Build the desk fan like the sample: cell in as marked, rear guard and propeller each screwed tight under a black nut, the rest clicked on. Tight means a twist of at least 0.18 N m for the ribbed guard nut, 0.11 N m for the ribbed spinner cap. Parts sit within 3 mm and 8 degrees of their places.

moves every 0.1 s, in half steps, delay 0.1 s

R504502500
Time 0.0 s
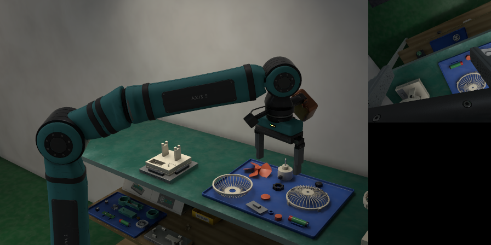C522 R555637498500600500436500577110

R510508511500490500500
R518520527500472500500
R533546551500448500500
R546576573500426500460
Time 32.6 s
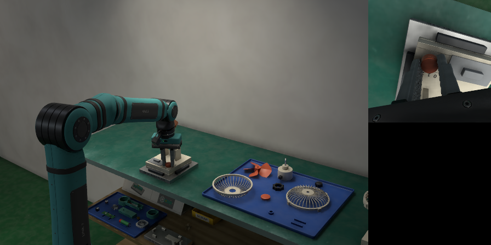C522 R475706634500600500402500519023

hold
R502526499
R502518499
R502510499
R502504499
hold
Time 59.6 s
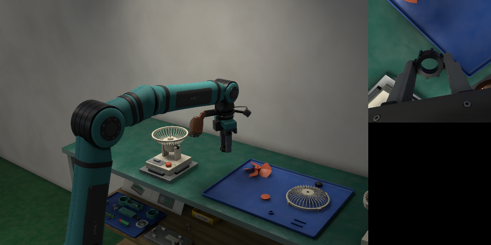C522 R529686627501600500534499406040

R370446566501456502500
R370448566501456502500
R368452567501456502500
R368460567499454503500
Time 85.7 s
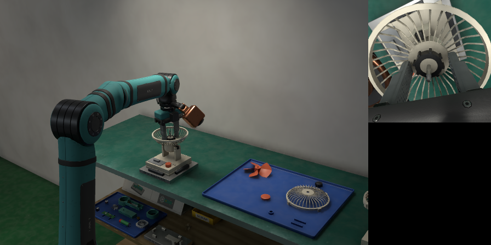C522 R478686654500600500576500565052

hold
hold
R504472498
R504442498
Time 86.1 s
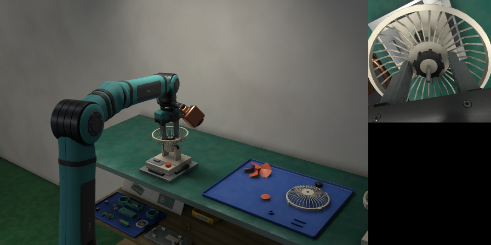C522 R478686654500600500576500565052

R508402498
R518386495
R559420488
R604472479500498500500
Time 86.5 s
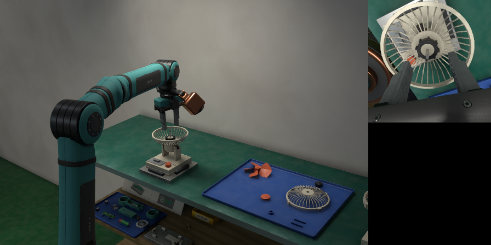C522 R479673654500600500576500564052

R638520472
R651544470500496500488
R651554470
R648558470500496500500
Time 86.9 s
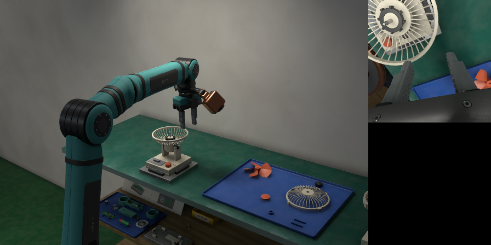C522 R500672649500600500575500566040

R649564471
R648564470
R648566470500498500500
R648566470
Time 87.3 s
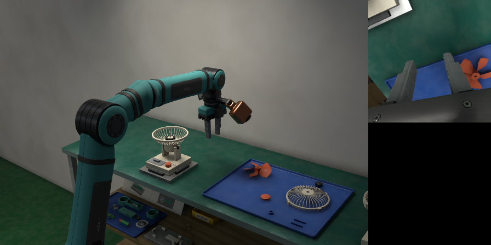C522 R521681645500600500574500567040

R646570470499496498500
R645572471
R638570472
R628568473500498500500
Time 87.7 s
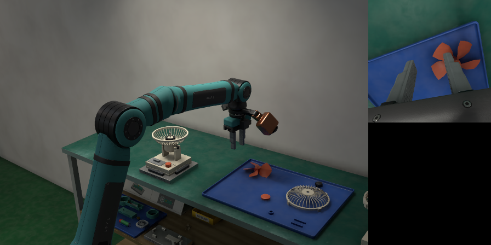C522 R547693639500600500573500568040

R601558478
R573546485
R540530491
R521516496
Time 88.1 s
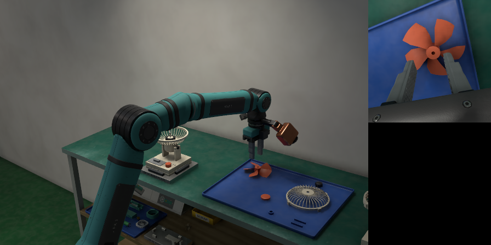C522 R563701636499600500573500569040

hold
hold
hold
R501516502
R501530502
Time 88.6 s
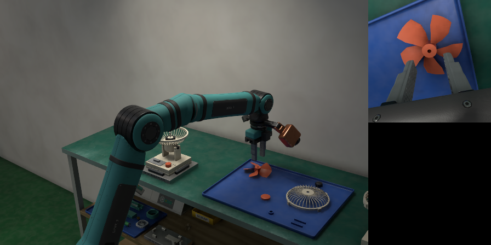C522 R564703636500600500573500569040

R501544502
R500548500
R500546500
R502538499
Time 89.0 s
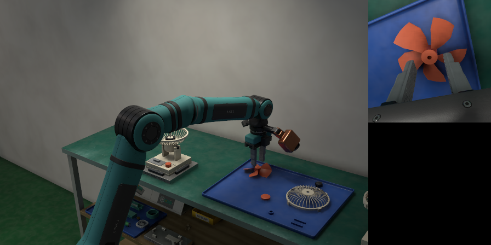C522 R564708636500600500573500569040

R502530499
R502520499
hold
hold
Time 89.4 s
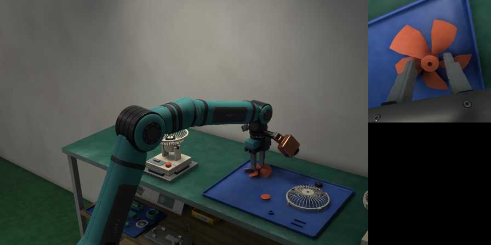C522 R564713636500600500573500569040

hold
R503504501500500500460
hold
hold
hold
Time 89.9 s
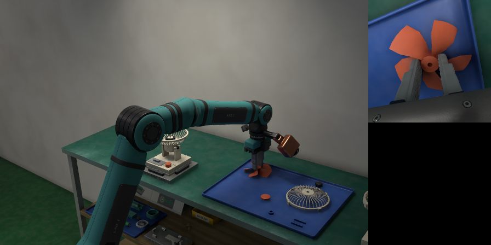C522 R564713636500600500573500569025

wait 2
R502478499
R496448500
R479410504500498500500
R457388508
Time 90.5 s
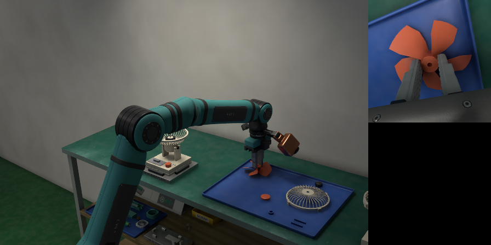C522 R564710636500600500573500569025

R431382515500496500500
R411388518
R392400521500496500500
R382414524500496500500
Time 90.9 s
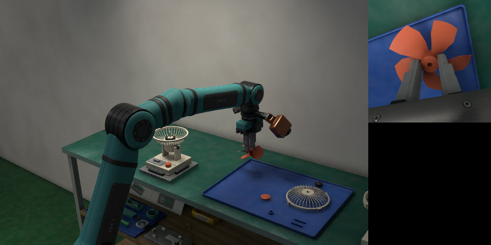C522 R556694638500600500572500570025

R374424526
R368434527501496502500
R365444526499494503500
R362450528499494503500
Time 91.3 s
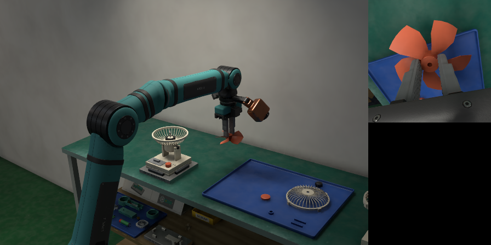C522 R536679642501600500570499571025

R360456529499494503500
R358462530501494502500
R355468529
R355476529501496502500
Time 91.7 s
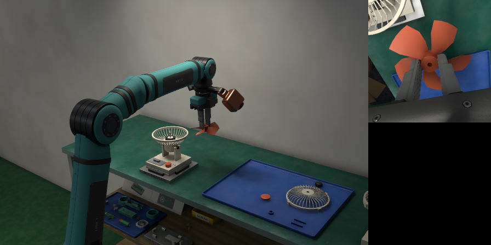C522 R510670647501600500568500574025

R360486529501496502500
R371496525501494502500
R400510519
R430516513
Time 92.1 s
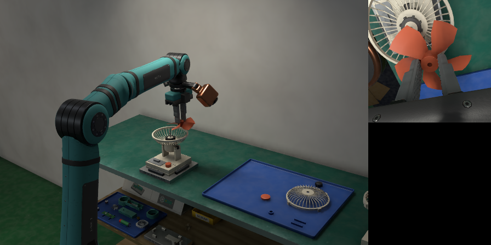C522 R487666652501600500566499575025

R464518509
hold
hold
hold
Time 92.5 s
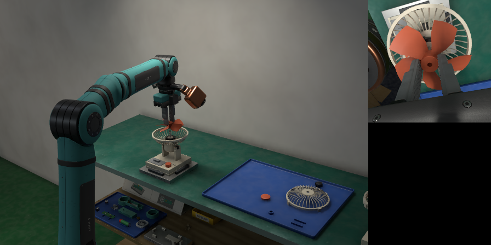C522 R478669654500600500565499576025

hold
R502510499
R502518499
R502524499
R504526498
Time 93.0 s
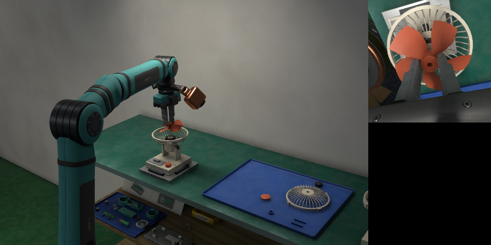C522 R477670654500600501565499576025

R504522498
R504516498
hold
hold
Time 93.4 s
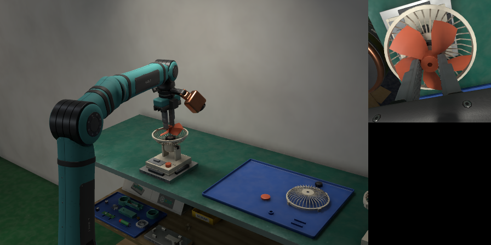C522 R477673654500600500565499576025

R503502501
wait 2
R502512499
R502522499
R502530499
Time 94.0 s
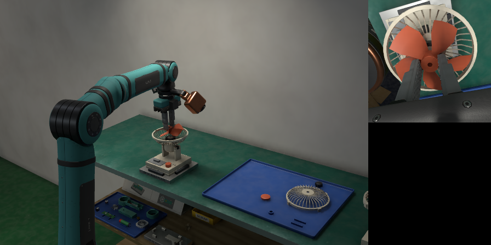C522 R477674654500600500565499576025

R503532501
R503526501
R503518501
hold
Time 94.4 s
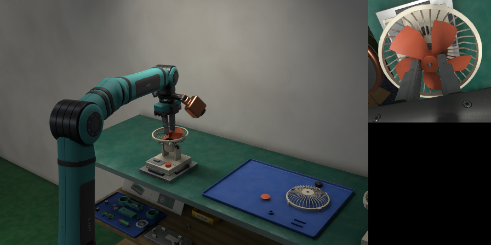C522 R477678654500600500565499576025

R503506501500500500510
hold
hold
R502504499
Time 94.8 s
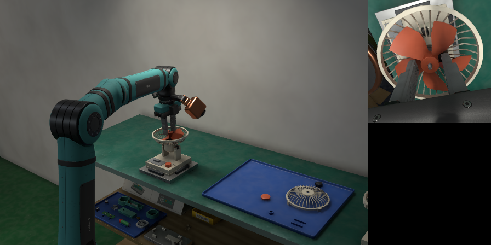C522 R477679654501600500565499576035

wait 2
R508478498498496501500
R521456494499492503500
R563452479501476502500
R607468464501458502500
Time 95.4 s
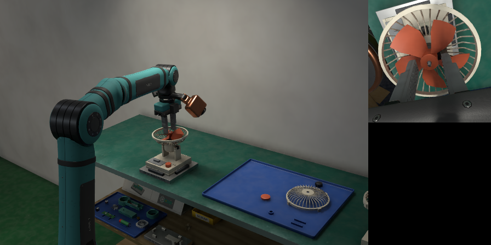C522 R478676654500600500564500577035

R639494452500444500500
R653512447500438500506
R654524446499438498500
R656528445499438498500
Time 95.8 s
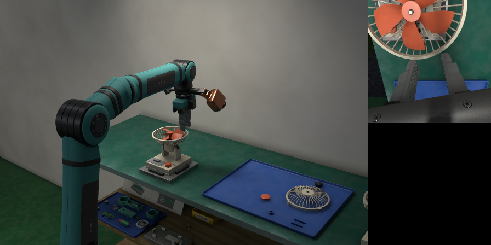C522 R497673647499600500541500591040

R656532445499438498500
R656536445500438500500
R654540446500438500500
R654540446500438500500
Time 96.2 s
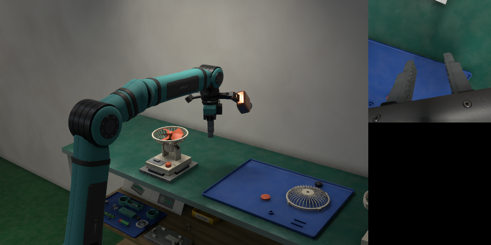C522 R519677639500600500511500599041

R653542447501438497500
R653542447501438497500
R653544447499438498500
R653544447500438500500
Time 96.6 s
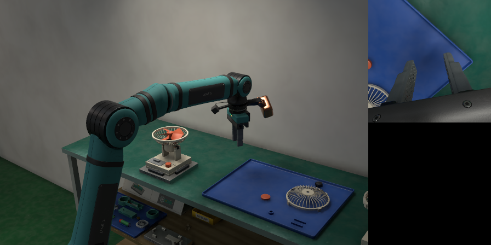C522 R546684629500600500471500596041

R653546447500438500500
R653548447500438500500
R652548445500438500500
R650550446500438500500
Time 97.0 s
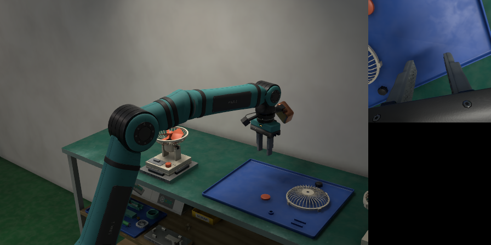C522 R571690620500600500439500579041

R650550446500440500500
R649552449499440498500
R643552450499442498500
R631552454500446500500
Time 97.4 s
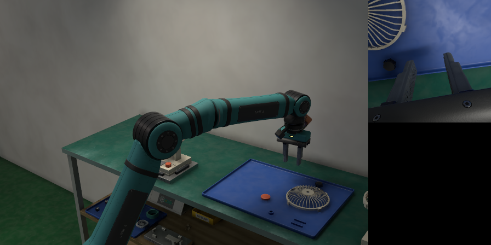C522 R592697612499600500418499557041

R604544463500458500500
R576536473500470500500
R543524487
R521514494
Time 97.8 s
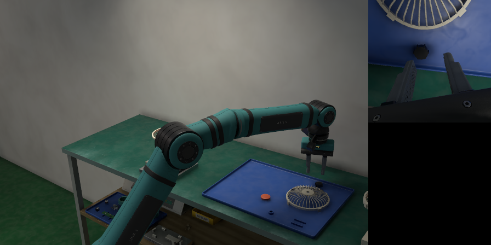C522 R612705605499600500405499531041

R508508498500498500500
hold
hold
hold
R503516501500476500500
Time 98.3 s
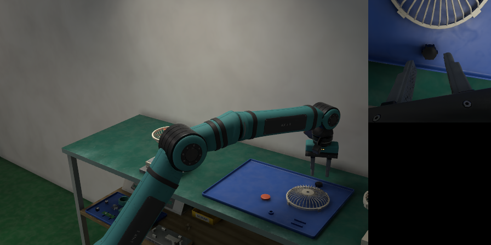C522 R616707604500600500404500526041

R503530501500456500500
R502544499500452500500
R502548499500462500500
R502544499
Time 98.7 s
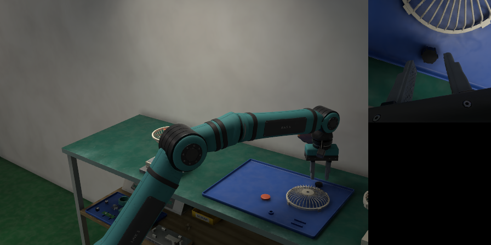C522 R616711604500600500400500506041

R502538499
R503530501
R503520501
hold
